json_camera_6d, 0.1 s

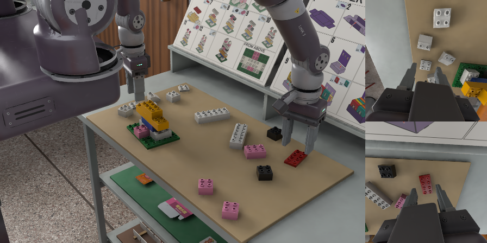R 276 53 1075, 1 87 50, 78 31 -54, 48. L -138 -85 1327, 1 87 50, 44 44 -78, 48. Base. Camera 639, -1 -87 -50
{"right": {"position": [0.276, 0.053, 1.075], "rotation": [0.624, -0.395, 0.674, 0.781, 0.306, -0.544], "gripper": 0.048}, "left": {"position": [-0.138, -0.085, 1.327], "rotation": [0.898, -0.231, 0.375, 0.441, 0.444, -0.780], "gripper": 0.048}, "base": [0.000, 0.000, 0.000]}

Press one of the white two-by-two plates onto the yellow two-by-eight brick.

{"right": {"position": [0.276, 0.053, 1.075], "rotation": [0.624, -0.394, 0.674, 0.781, 0.307, -0.544], "gripper": 0.048}, "left": {"position": [-0.139, -0.071, 1.335], "rotation": [0.897, -0.231, 0.376, 0.441, 0.444, -0.780], "gripper": 0.048}, "base": [0.000, 0.000, 0.000]}
